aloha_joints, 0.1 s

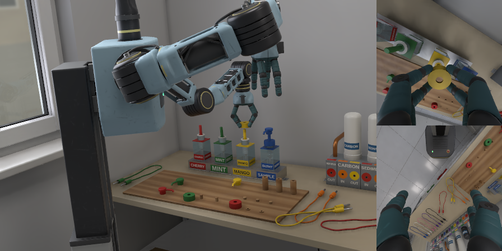R joints 109 21 -88 98 109 -97 -12, 411 -17 1256, 0 0 -100, 0 100 0, 112, tips 19 -66 131, 19 66 131, -19 66 131, -19 -66 131. L joints 40 19 42 68 -14 -109 118, 454 559 1017, 0 -1 -100, 97 -23 0, 23, tips 19 20 130, 19 -19 131, -19 -19 130, -19 20 130. Torso joints 857. Base. Camera 112 -1282 1482, 6 97 -24, 99 -8 -8
[0.699, 0.332, 0.729, 1.187, -0.252, -1.910, 2.067, 0.20, 0.019, 0.020, 0.130, 0.019, -0.019, 0.131, -0.019, -0.019, 0.130, -0.019, 0.020, 0.130, 1.907, 0.367, -1.530, 1.709, 1.905, -1.685, -0.203, 1.00, 0.019, -0.066, 0.131, 0.019, 0.066, 0.131, -0.019, 0.066, 0.131, -0.019, -0.066, 0.131, 0.857, 0.000, 0.000, 0.000]

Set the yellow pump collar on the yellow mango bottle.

[0.690, 0.328, 0.731, 1.193, -0.252, -1.903, 2.068, 0.07, 0.019, 0.014, 0.129, 0.019, -0.008, 0.127, -0.019, -0.008, 0.127, -0.019, 0.009, 0.127, 1.907, 0.368, -1.530, 1.710, 1.905, -1.685, -0.203, 1.00, 0.019, -0.066, 0.131, 0.019, 0.066, 0.131, -0.019, 0.066, 0.131, -0.019, -0.066, 0.131, 0.857, 0.000, 0.000, 0.000]
